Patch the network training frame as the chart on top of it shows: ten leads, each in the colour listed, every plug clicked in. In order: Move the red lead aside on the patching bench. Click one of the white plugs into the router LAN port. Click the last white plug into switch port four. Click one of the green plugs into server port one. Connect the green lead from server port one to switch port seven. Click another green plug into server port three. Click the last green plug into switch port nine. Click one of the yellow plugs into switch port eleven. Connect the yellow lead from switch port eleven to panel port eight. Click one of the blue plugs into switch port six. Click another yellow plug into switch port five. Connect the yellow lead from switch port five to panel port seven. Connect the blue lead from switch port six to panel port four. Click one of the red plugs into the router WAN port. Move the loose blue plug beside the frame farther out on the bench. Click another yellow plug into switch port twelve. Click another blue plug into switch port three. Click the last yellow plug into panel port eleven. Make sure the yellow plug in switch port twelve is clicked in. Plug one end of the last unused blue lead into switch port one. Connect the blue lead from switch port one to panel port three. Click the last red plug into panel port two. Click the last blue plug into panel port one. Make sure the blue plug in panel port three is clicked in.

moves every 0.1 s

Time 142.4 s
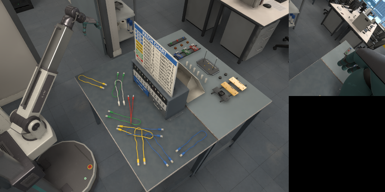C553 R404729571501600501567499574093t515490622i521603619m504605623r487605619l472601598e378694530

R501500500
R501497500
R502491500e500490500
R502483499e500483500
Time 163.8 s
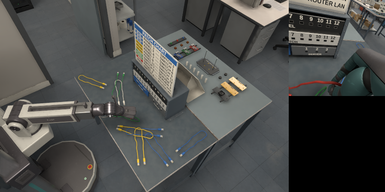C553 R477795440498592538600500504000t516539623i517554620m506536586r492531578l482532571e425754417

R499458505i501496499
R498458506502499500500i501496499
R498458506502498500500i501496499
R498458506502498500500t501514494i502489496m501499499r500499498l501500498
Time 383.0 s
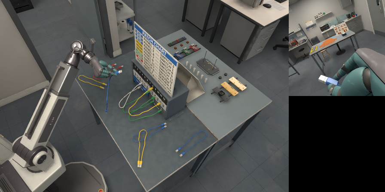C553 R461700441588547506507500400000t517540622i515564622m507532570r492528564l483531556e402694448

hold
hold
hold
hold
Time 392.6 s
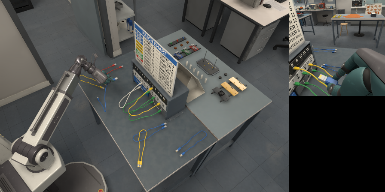C553 R447765482556576532550500413000t519540622i517563622m507532570r492528564l483531556e391734467

R536545491497497506500
R536545497497497505500
R536546503497497504500
R536546506498497503500
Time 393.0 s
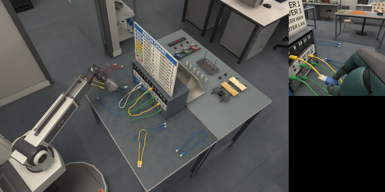C553 R460783481550581531554500416000t519540622i517563622m507532570r492528564l483531556e406749465

R537544509498497503500
R539539515498497503500
R541535521498496502500
R542531526497495501500
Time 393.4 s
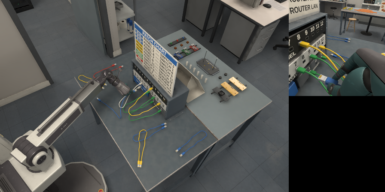C553 R479803488545584531558499419000t519540622i517563622m507532570r492528564l483531556e421763472

R542528528497496500500
R538525526499497500500
R531521521500498500500
R518511511
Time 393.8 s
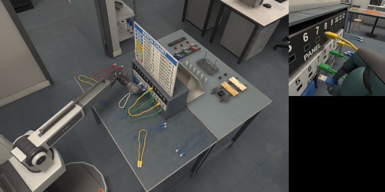C553 R493813498543585531561498421000t519540622i517563622m507532570r492528564l483531556e436772482

R506503504t503527486i504471489
Rt502524488i503474490
Rt501516493i502483495
Rt500512495i501489497
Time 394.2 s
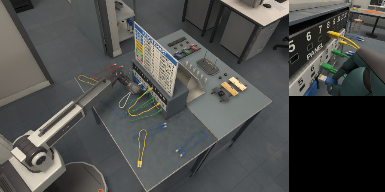C553 R494813499543585531561497421000t519540622i517563622m507532570r492528564l483531556e437773483

Ri500488497
hold
Rt500512496
R503500501500499499500
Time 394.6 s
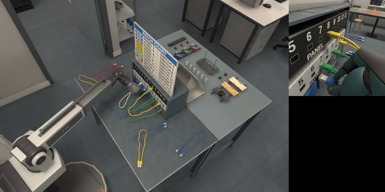C553 R494813499543585531562497421000t518540622i516564622m507532570r492528564l483531556e437773483

R505501502501498498500
R507502503502498497500
R507501504502498496500
R506501504501498497500
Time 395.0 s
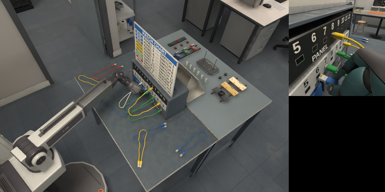C553 R497814500546582534564496423000t518540622i516564622m507532570r492528564l483531556e438775483

R504500502
R502500501
R501501501
R502502500
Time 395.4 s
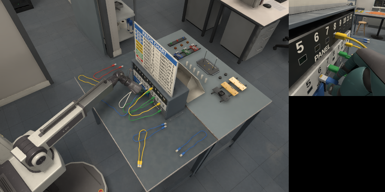C553 R497814501547581534564496423000t518540622i516564622m507532570r492528564l483531556e438776483

R503502499
R503501498
R502498499
R502497501t501515493i502484496
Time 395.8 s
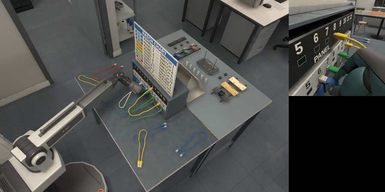C553 R498814501547581535564496424000t518540622i516564622m507532570r492528564l483531556e439776483

R501497503t501512495i502487497
R500499503
R500502501
R502503500
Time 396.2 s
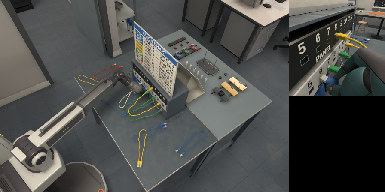C553 R498814501547581534564496423000t518540622i516564622m507532570r492528564l483531556e439775484

R503503499
R503501499t501513494i502485496
R503499500t501516493i502482495
R502499501t502520491i503479494
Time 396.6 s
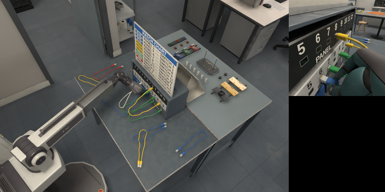C553 R498814501547581535564496423000t517540622i515564622m507532570r492528564l483531556e439776484

Rt503523489i504476493
Rt504525487i505473491
Rt504528485i506471489
hold
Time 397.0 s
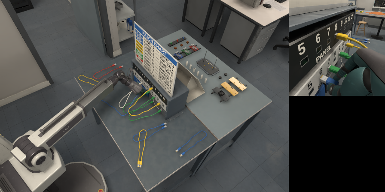C553 R498814501547581534564496423000t518540622i516563622m507532570r492528564l483531556e439776484

R502499501502503499500t505537476i508462481
R502498502505508498500t506539474i509460480
R502500502510508493500t506539473i509459479
R501502500514504484500
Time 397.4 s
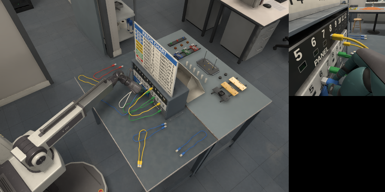C553 R498813502556573538557499418000t517541622i516563622m507532570r492528564l483531556e438777485

R501503499517501477500
R501504499518501475500t506536477i508461482
R501503500515501481500t505529483i506468487
R503501502508501492500t502529484i505471489
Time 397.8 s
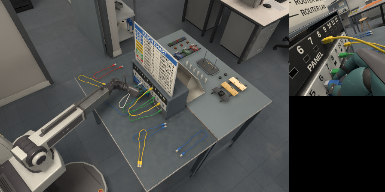C553 R499813502574544551556501417000t517542622i516563622m507532570r492528564l483531556e430790479

R504500503504501499500t504534480i507466485
R504499504503502502500t505536477i507462482
R504500506503502502500t507539474i509458479
R503502508504502502500t507540472i509456477
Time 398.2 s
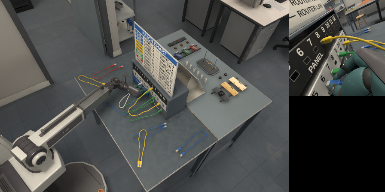C553 R499813503575543551554506416000t514542621i515564622m507533570r492528564l483531556e431790480

R504502507503501503500t508540472
R506503506502501502500
R508503504502500502500
R509501503502500502500
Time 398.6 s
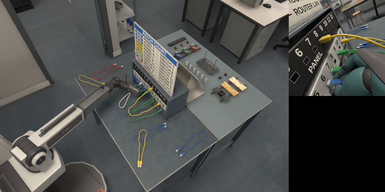C553 R500813503575543551551511415000t514544621i515566623m507533570r492528564l483531556e432789482

R509500504
R507500506
R504500507
R503501508
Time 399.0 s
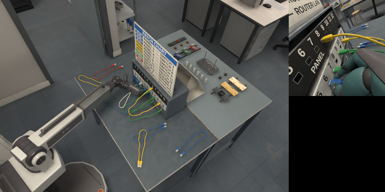C553 R501813504575543550551512415000t513545620i515567623m507533570r492528564l483531556e433789483

R504502507
R506502505
R506502503
hold
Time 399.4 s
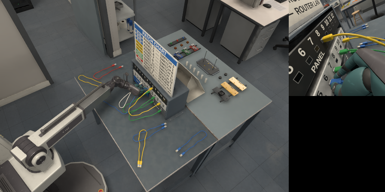C553 R501813505575543550551512415000t513546620i515567623m507533570r492528564l483531556e433789483

R506502504
hold
hold
R504502501495496497500
R503503497491493494500
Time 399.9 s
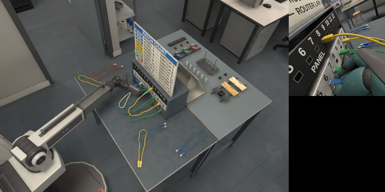C553 R500813504575543551552508415000t514545620i515567623m507533570r492528564l483531556e432790482

R502502496493495495500
R500501496
R500501497
hold
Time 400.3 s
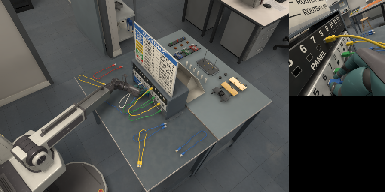C553 R500813504574542551557501418000t515545621i515567623m507533570r492528564l483531556e431792480

hold
hold
hold
R500500497t506534477i508456480m500500501r500501500l500500502
